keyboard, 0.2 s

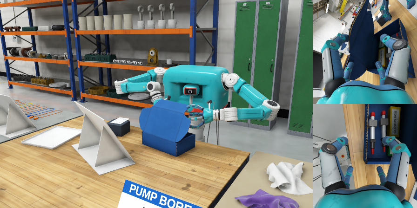R 40 537 1606, 30 86 -42, -95 25 -17, 99, tips 0 -55 123, 56 0 123, 0 57 123, -56 0 123. L 170 462 1411, -96 12 26, 27 8 96, 92, tips 0 52 123, 51 0 124, 0 -54 123, -52 0 123. Base. Camera 1454, -1 26 96, 100 2 0

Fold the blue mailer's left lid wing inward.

R> d22 f2 s14 k1 e2 j1 x7 thumb 0 3 0 index -3 0 0 middle 0 -3 0 ring 3 0 0 L> z13
